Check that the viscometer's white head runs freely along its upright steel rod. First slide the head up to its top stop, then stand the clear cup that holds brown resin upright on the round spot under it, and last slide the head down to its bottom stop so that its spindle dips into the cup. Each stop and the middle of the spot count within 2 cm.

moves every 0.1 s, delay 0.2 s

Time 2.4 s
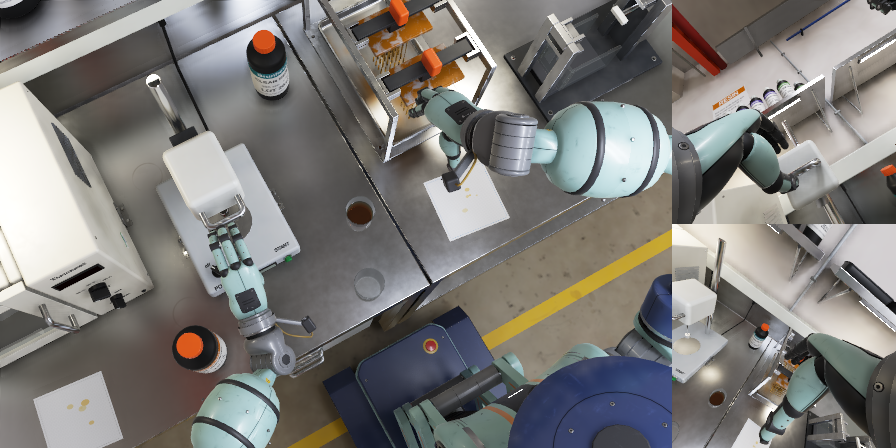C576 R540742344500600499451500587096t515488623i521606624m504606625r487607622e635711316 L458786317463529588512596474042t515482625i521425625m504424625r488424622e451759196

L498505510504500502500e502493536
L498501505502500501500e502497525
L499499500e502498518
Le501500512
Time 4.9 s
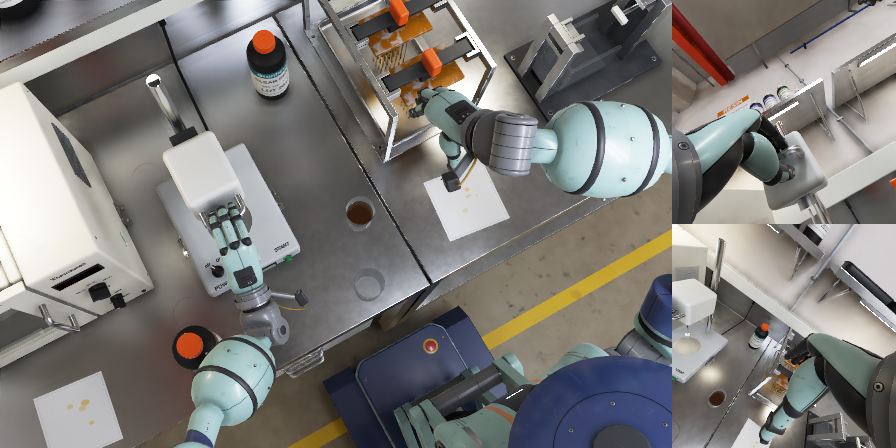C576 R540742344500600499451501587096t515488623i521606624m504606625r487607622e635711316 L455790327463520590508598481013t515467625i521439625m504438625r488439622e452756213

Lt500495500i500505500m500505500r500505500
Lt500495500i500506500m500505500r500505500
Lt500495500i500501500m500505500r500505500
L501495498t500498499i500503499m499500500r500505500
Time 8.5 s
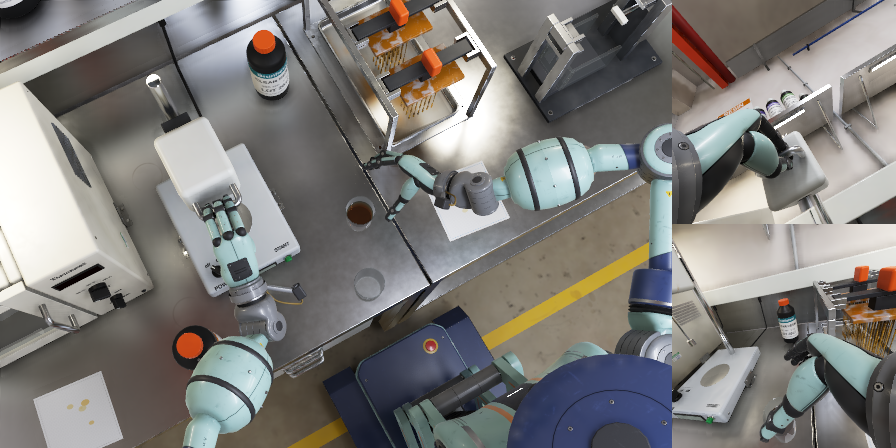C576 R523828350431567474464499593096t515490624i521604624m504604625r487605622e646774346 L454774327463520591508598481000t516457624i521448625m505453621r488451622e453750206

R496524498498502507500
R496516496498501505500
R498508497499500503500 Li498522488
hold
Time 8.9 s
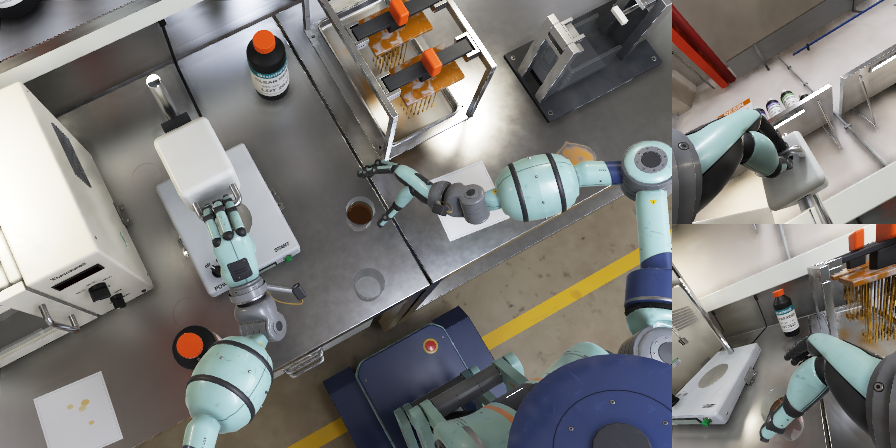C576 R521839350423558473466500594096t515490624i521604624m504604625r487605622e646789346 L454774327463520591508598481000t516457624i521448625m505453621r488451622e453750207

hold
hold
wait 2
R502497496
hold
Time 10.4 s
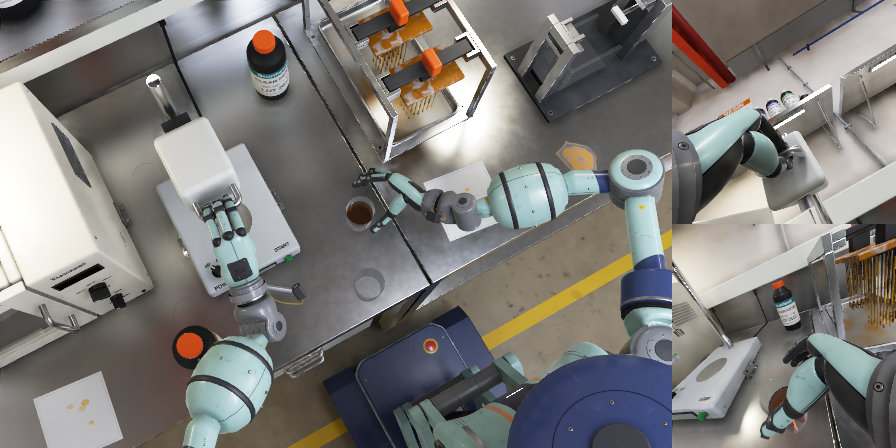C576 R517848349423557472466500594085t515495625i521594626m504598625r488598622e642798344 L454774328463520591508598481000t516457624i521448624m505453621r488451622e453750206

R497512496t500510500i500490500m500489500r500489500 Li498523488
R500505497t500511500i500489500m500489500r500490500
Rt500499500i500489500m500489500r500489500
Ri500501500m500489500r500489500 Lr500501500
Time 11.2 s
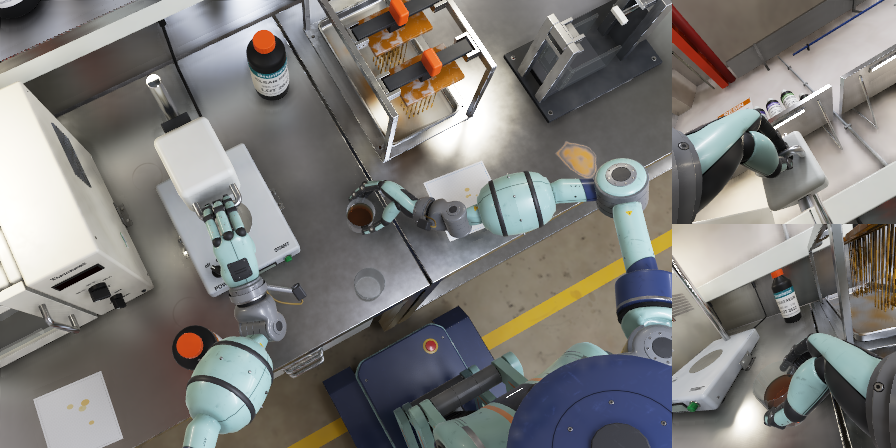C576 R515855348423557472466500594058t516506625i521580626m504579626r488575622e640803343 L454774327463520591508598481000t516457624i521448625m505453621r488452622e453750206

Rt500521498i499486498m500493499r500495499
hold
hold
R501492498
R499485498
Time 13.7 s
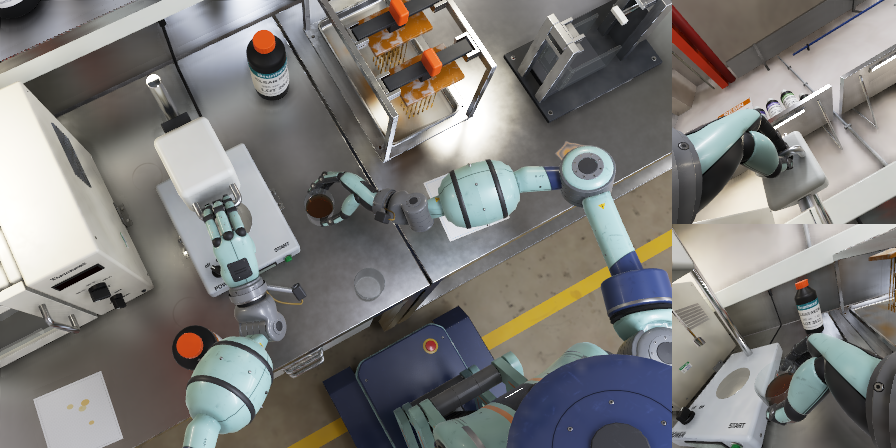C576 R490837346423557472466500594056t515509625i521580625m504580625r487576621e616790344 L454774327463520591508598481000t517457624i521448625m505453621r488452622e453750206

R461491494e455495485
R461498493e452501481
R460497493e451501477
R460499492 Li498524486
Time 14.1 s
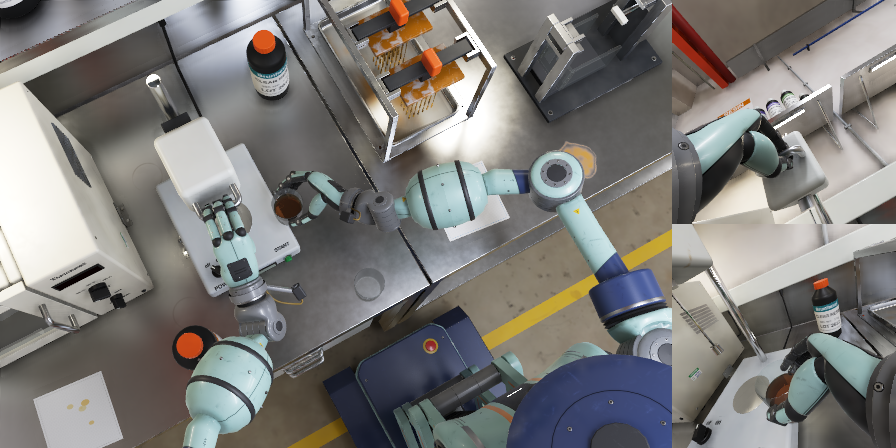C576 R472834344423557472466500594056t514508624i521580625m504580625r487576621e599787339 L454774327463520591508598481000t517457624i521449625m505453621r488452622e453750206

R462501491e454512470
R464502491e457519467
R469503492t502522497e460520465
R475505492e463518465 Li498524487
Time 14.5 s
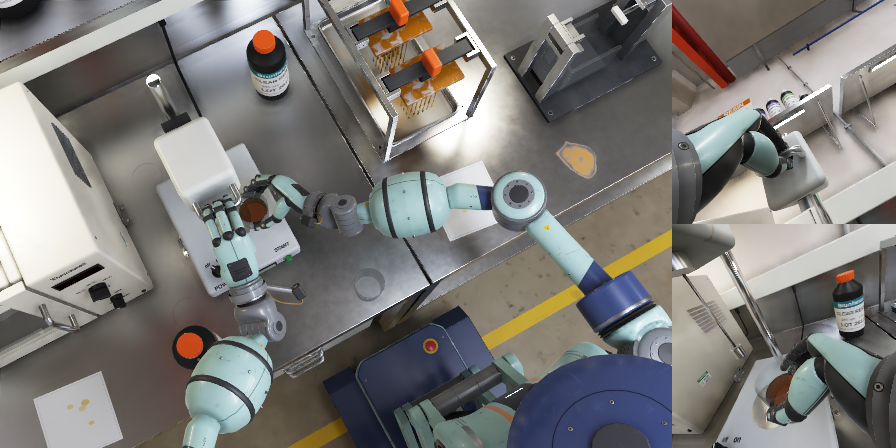C576 R455834342423557472466500594056t514508624i521580625m504580625r487576621e583790328 L454774328463520591508598481000t517457624i521449624m505453621r488452622e453750207

R483506493e470514468
R492511494e478516473
R500512495500500499500e486516479 Li498525486
R505510495
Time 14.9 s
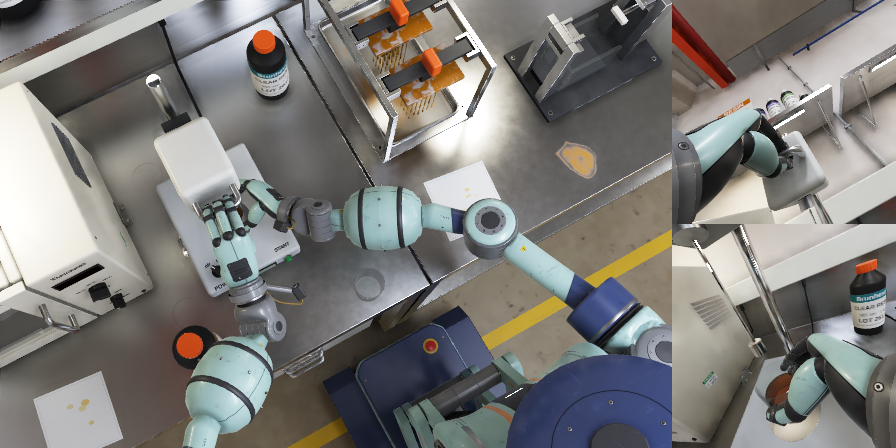C576 R445837340423557472466500594056t515508624i521580625m504580625r487575621e573795318 L454774327463520591508598481000t517457624i521449625m505453621r488452622e453750206

R506506494
hold
hold
R506500495t500517499i500491499m500496499r500497500
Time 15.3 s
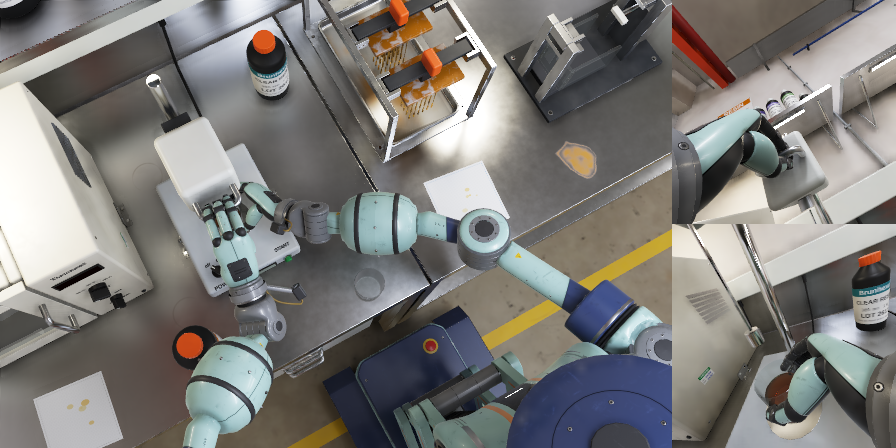C576 R445840341423558472466500594056t516508624i521580625m504580625r487575621e572798316 L454774327463520590508598481000t517457624i521449625m505453621r488452622e453750206

R507499495t500506500i500497500m500499500r500499500 Lt506465481
Rt500499500i500501500m500501500r500501500
R507498495
Ri500501500m500501500r500501500
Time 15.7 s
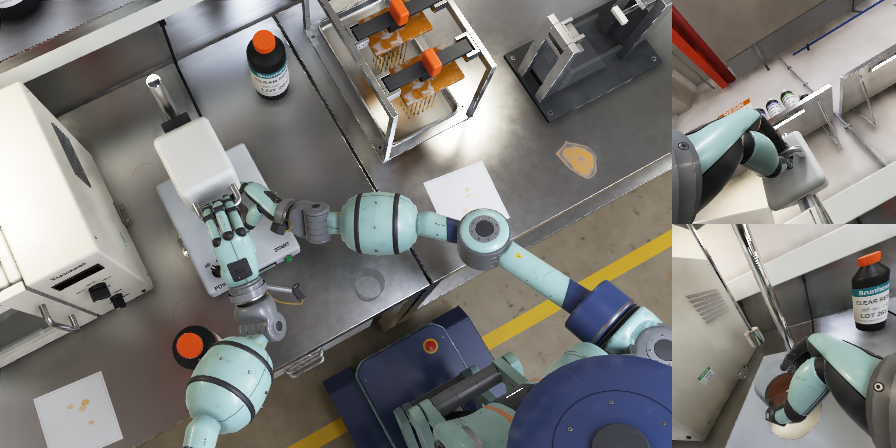C576 R445840341423558472466500594058t516507624i521581625m504580625r487576622e572798316 L454774327463520591508598481000t517457624i521449625m505453621r488452622e453750206

R507497496t500499500i500501500m500501500r500501500 Lt506465480
R511496498t500498500i500503500m500503500r500503500
R517495500t500494500i500507500m500508500r500509500
R526493503500500500500t500493500i500510500m500510500r500515500
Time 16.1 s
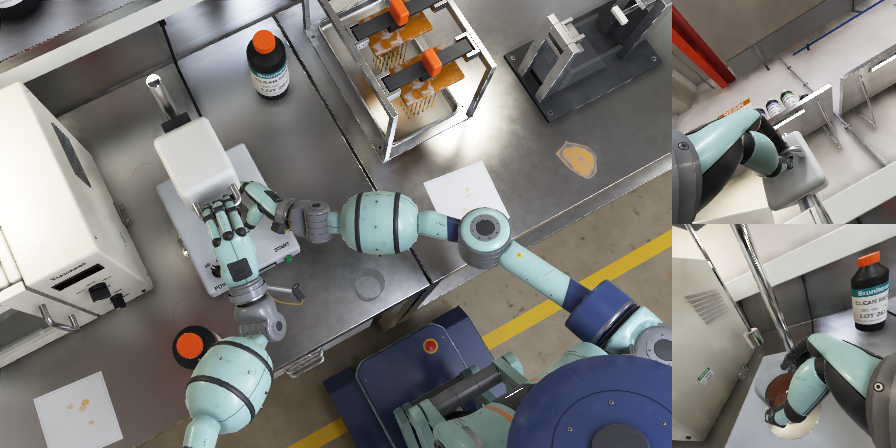C576 R446839341423558472466500594062t516505624i521583625m504582625r487577621e573798317 L454774327463520591508598481000t517457624i521448625m505453621r488452622e453750206

R534490506t500492500i500511500m500512500r500516500e526498524
R542487510500500500500t499491500i500511500m500511500r500515500e534496528
R547486512t500491499i500508500m500511500r500512500e539495528
R547486512500500500500i500508499m500509500r500508500e539493525
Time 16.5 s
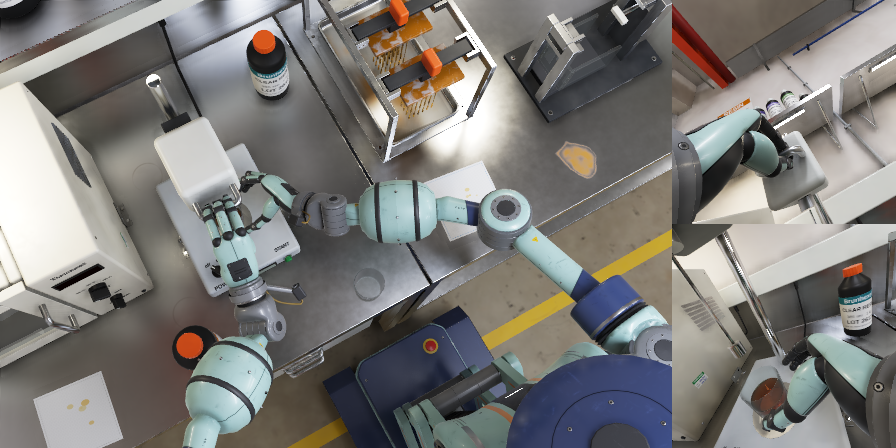C576 R457835346423557473466500594086t515495624i521596625m504596625r487596622e586798329 L454774327463520591508598481000t517457624i521449625m505453621r488452622e453750206

R544487511m500505500r500505500e536493520
R538488508t500499500e529493515
R532490507i500501500e523492511
R524493504
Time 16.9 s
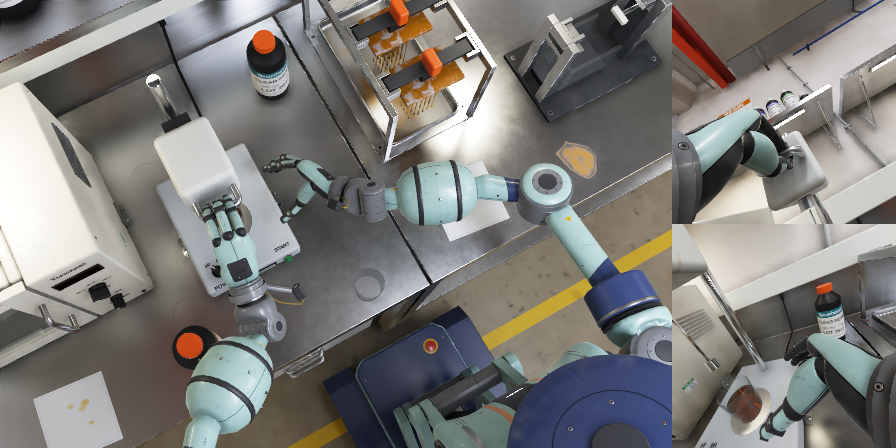C576 R475830352423557473467499594096t515489623i521604625m504604625r487605622e604795339 L454774327463520591508598481000t517457624i521449625m505453621r488452622e453750206

R518494502 Li498526485
R511496500
R505498499
Lt506466481
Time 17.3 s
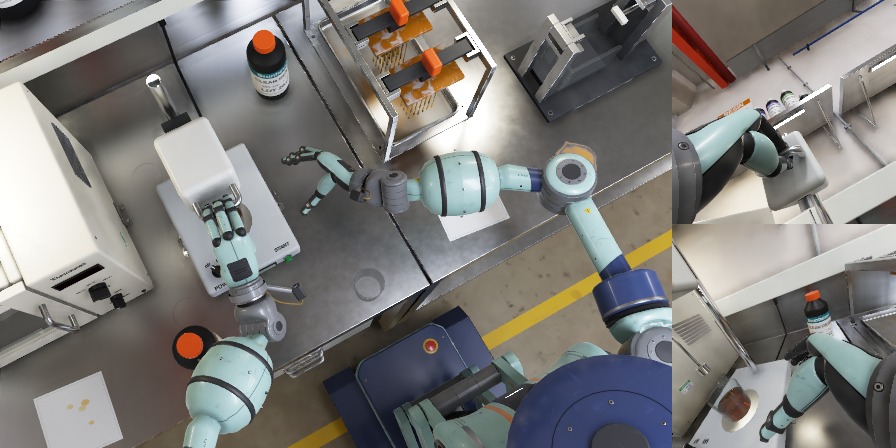C576 R482828354423557473467500594096t515490624i521604625m504604625r487605622e611794342 L454774327463520591508598481000t517457624i521449625m505453621r488452622e453750206

hold
hold
hold
hold
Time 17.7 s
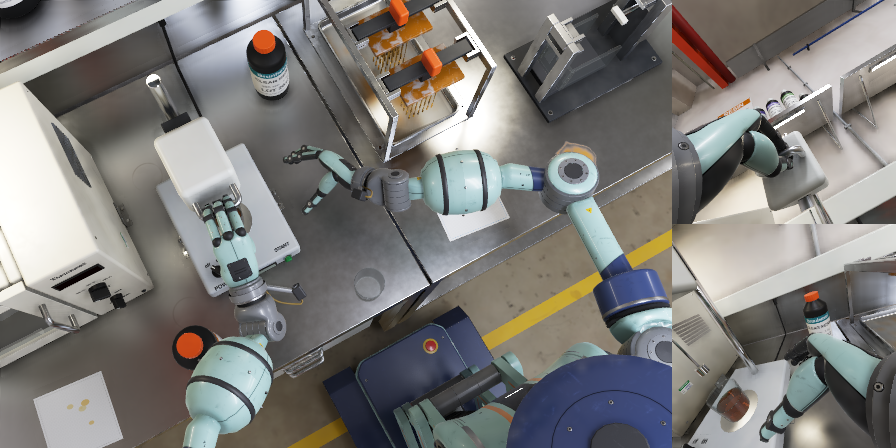C576 R482828354423557473466500594096t515490624i521604625m504604625r487605622e611794342 L454774327463520590508598481000t517457624i521449624m505453621r488452622e453750206

R502499496
hold
hold
hold
L503502496
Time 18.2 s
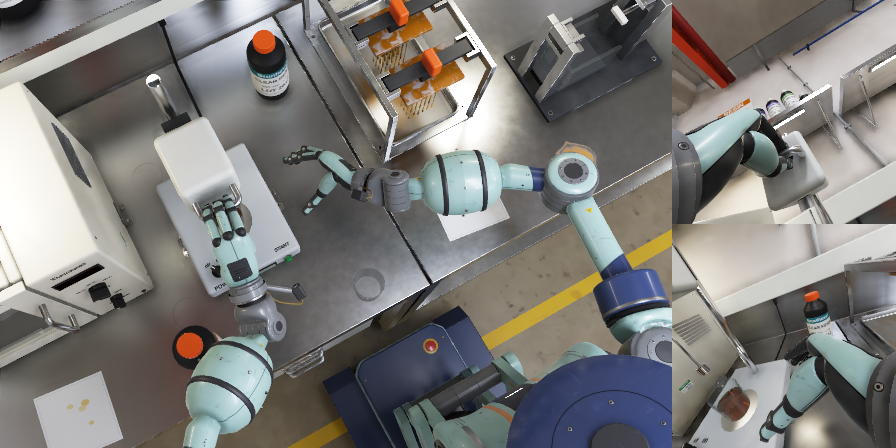C576 R482828354423557473466500594096t515490624i521604625m504604625r487605622e611794342 L454774327463520590508598481000t517457624i521449624m505453621r488452622e453750206

L503507496
L503515497m500504498
L503522497
L503528497e500508526
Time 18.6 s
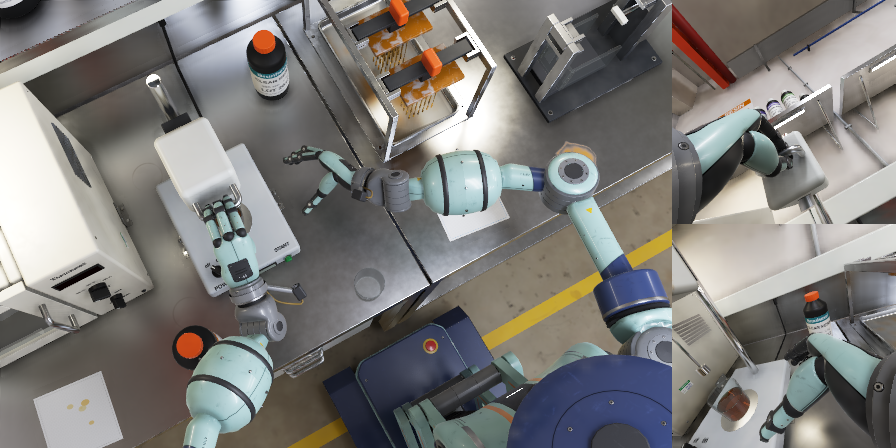C576 R482828354423557473466500594096t515490624i521604625m504604625r487605622e611794342 L454776327462519591508598482000t517456624i521448625m505453621r487452622e453751208

L503531497
L503532497t505468482i498528484m500504498r501504497
L502532497e502510530
L502532497r501505498e504507534
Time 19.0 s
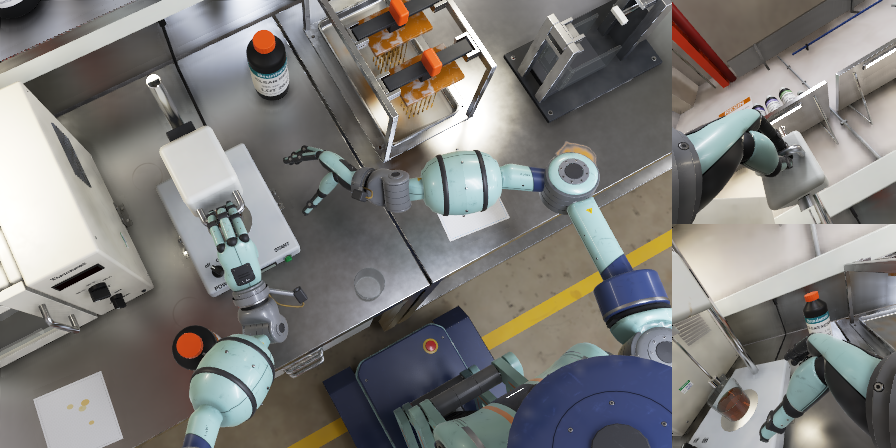C576 R482828354423557473466500594096t515490624i521604625m504604625r487605622e611794342 L454787327462519591508598482000t516456624i521448625m505453621r488452622e452755213

L503531497r500503499e504510533
L503529497e503513528
L502526496e505510529
L502522496t506467482r501501499e508503532
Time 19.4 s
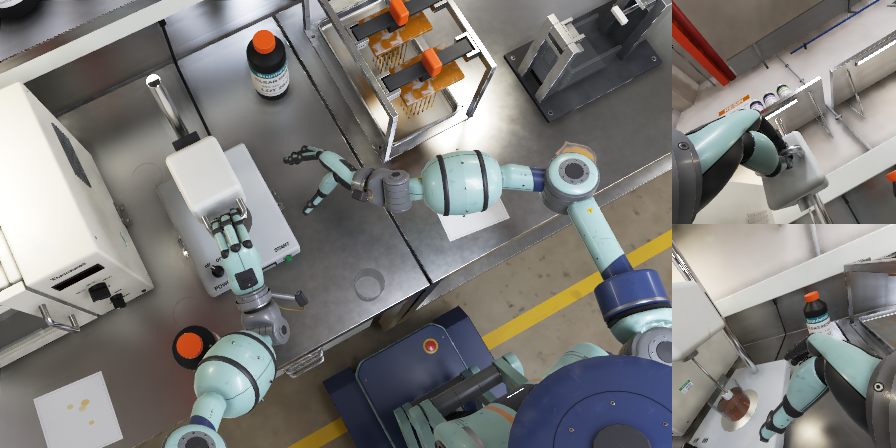C576 R482828354423557473466500594096t515490624i521604625m504604625r487605622e611794342 L454798328462519591508598482000t516456624i521448625m505453621r487453621e453757221

L502517497e509501532
L502513497r501502499e509501529
L502510496e508502524
Lt505465479i498528484r500502499e505505519
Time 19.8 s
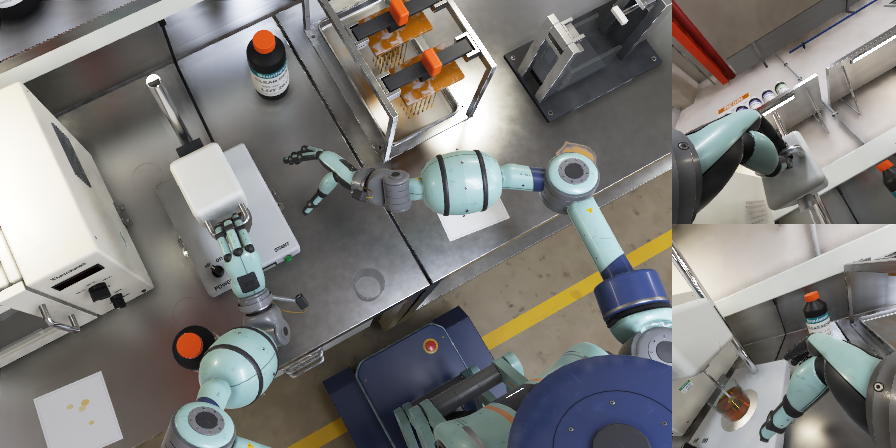C576 R482828354423557473466500594096t515490624i521604625m504604625r487605622e611794342 L454804328462519591508598483000t516455623i521447625m505453622r488452621e455756229

L502509497m500504499
Lm500505498
hold
L502510497t504474486i498523489m500504498r501502499
L502508497t501491496i499508497m500501499r500501500
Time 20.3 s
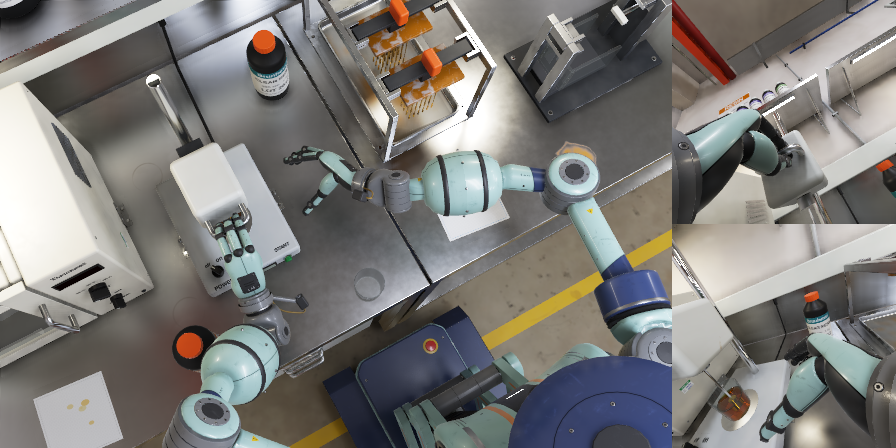C576 R483828354423557473466500594096t515490624i521604625m504604625r487605622e611794342 L454804328462519591508598483000t516454623i521446625m504452622r487451621e456755230

L502504496t500501500i500501500m500499500r500500499e499508503
L502501496i500501500r500500499e497509499
L502499496t500501500i500501499m500499500r500500499e497508499
L502498496t500501500i500501499m500499500r500499500e499506503
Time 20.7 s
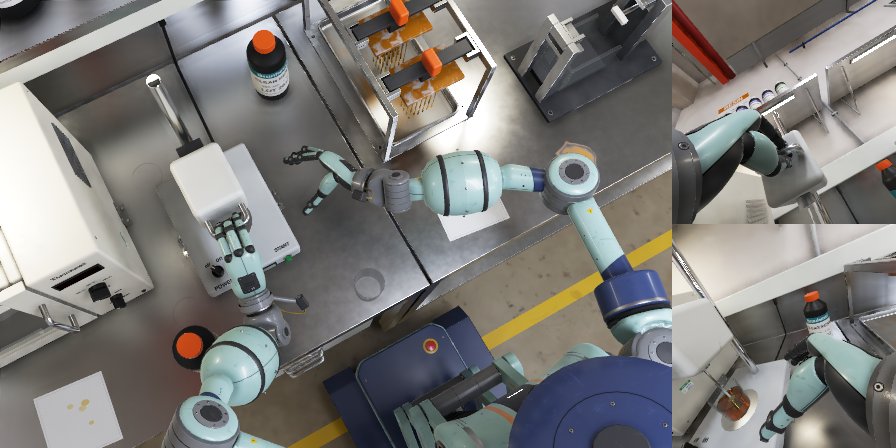C576 R482828354423557473466500594096t515490624i521604625m504604625r487605622e611794342 L454804327463520591508598482000t516455623i521443626m504451623r487450621e455756228

L503498495t500502499i500498499m500496500r500497500
L505497491t499508500i500494500m500491501r500491501
L507497484t499514500i500490500m500486502r500485501
L510495474t499518500i500489500m501484501r500482500
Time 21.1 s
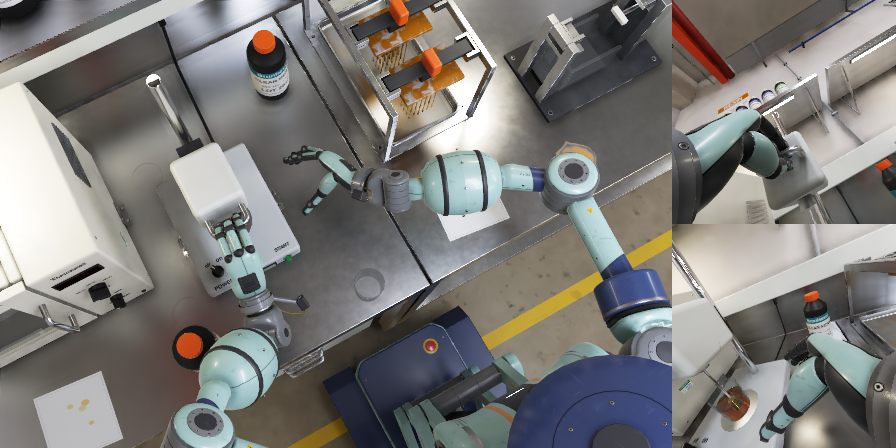C576 R482828354423557473466500594096t515490624i521604625m504604625r487605622e611794342 L455803326462520590508598481002t516461624i521441625m504446623r487446622e454756226

L513494466t499507500i500499500m501492501r501494499
L515492462i500499500r501499499e497496481
L515492461t500500501i500498500m499499500r500499500e498496480
L514493465t500505501i500492500m499496500r500495500e498497481
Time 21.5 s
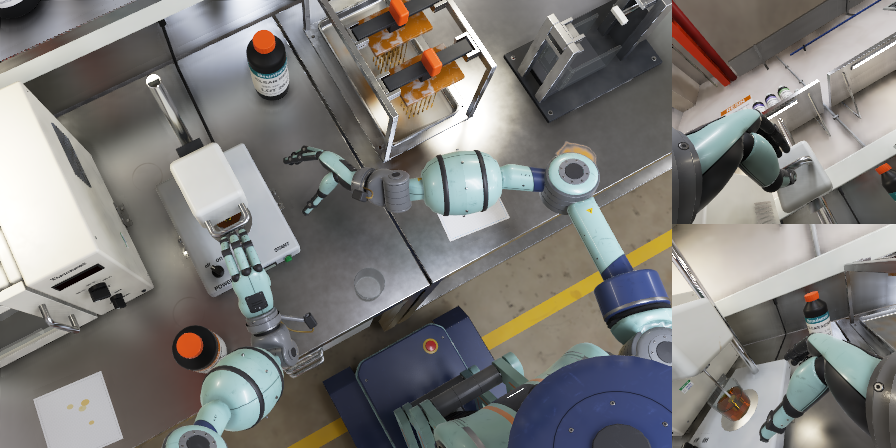C576 R482828354423557473466500594096t515490624i521604625m504604625r487605622e611794342 L460800314462520590508598481025t515473624i521435625m505432625r488433621e453754216

L512493470500500500500t500508500i500490500m499492500r500492500e499499485
L509495476t500510500i500489500m500490500r500490500e500499491
L507496482t500511500i500489500m500489500r500489500
L504498489t500511500i500489500m500489500r500489500
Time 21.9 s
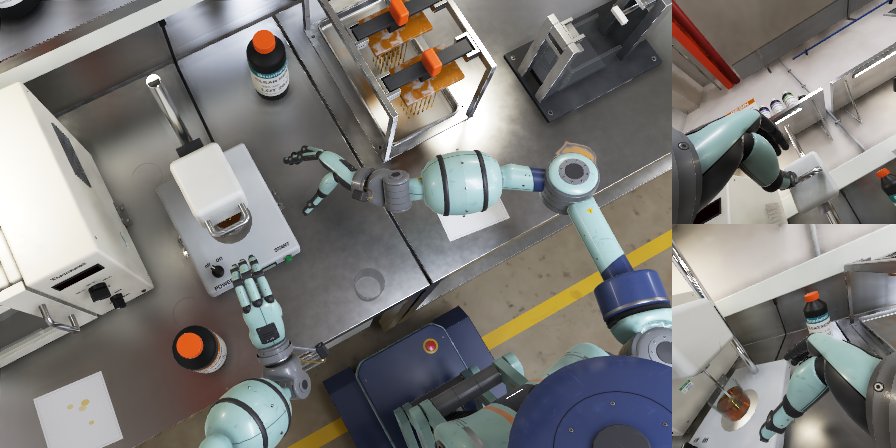C576 R482828354423557473466500594096t515490624i521604625m504604625r487605622e611794342 L465798302462521590508598481041t515480624i521424625m504425625r488425621e452753205

Lt500512500i500489500m500489500r500489500
Lt501512500i500489500m500489500r500489500
Lt501512500i500490500m500489500r500489500
Lt500511500i500490500m500490500r500489500
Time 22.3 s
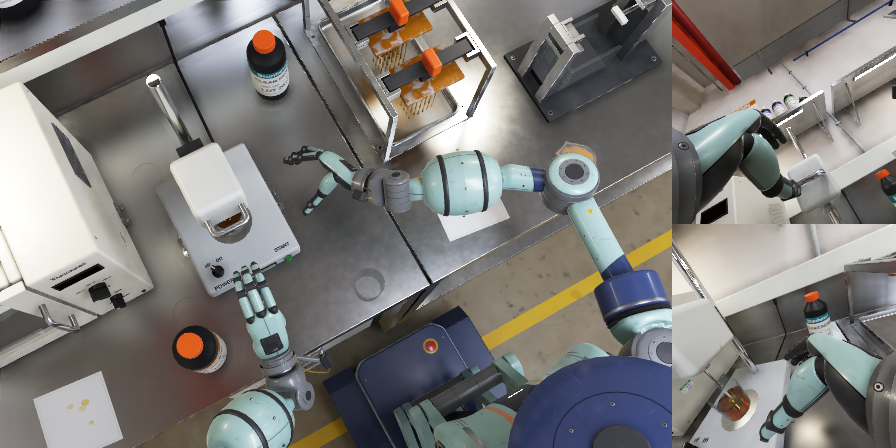C576 R482828354423557473466500594096t515490624i521604625m504604625r487605622e611794342 L466797300462521590508598481070t515495625i521409626m504411625r488411622e452753203

Li500494500r500493500
Li500498500
hold
hold
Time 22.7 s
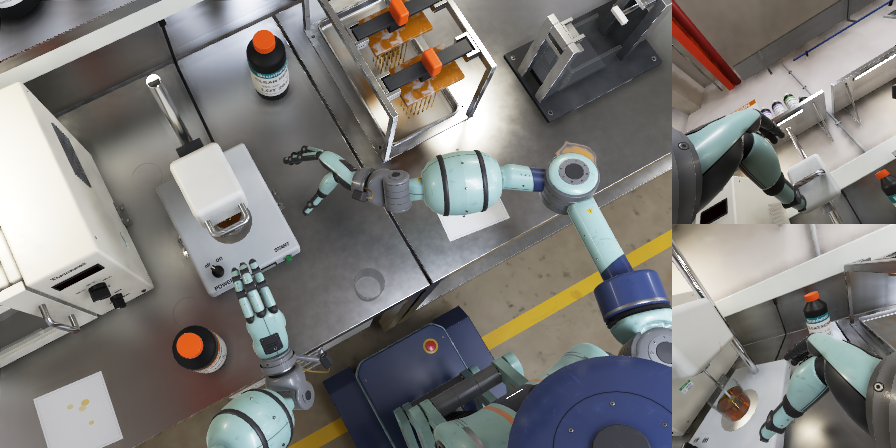C576 R482828354423557473466500594096t515490624i521604625m504604625r487605622e611794342 L466797300462521590508598481090t515506625i521400626m504401625r488400622e452753203

hold
hold
hold
hold
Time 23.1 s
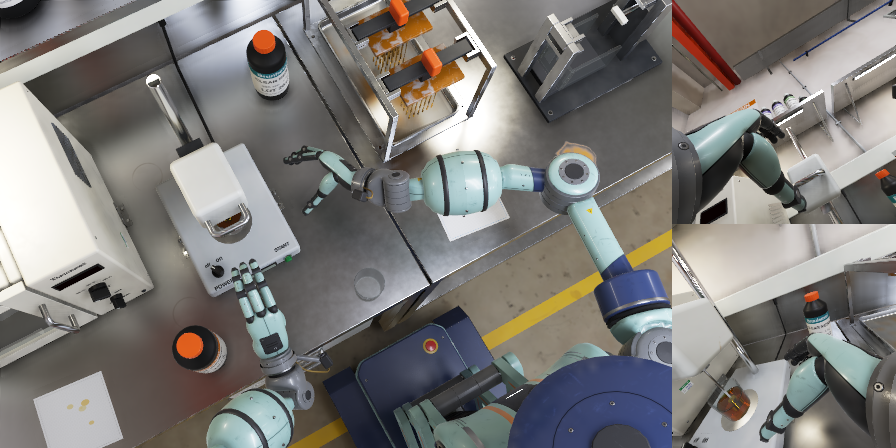C576 R482828354423557473466500594096t515490624i521604625m504604625r487605622e611794342 L466797300462521590508598481090t515506625i521400626m504401625r488400622e452753203

hold
hold
hold
hold
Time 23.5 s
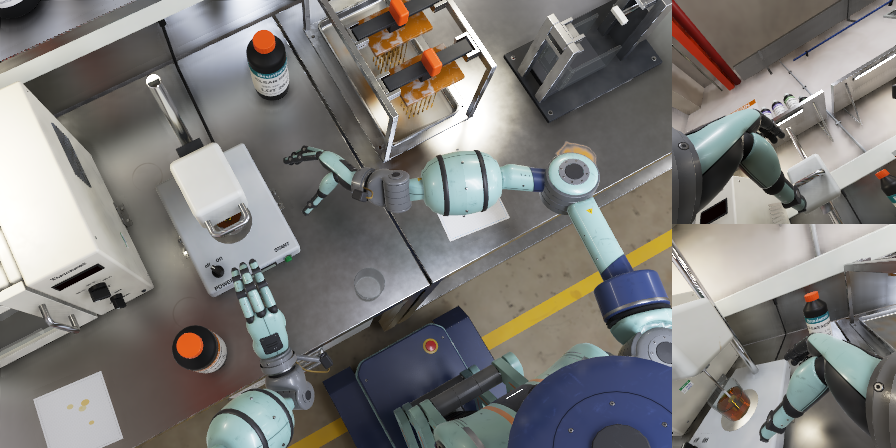C576 R482828354423557473466500594096t515490624i521604625m504604625r487605622e611794342 L466797300462521590508598481090t515506625i521400626m504401625r488400622e452753203

done
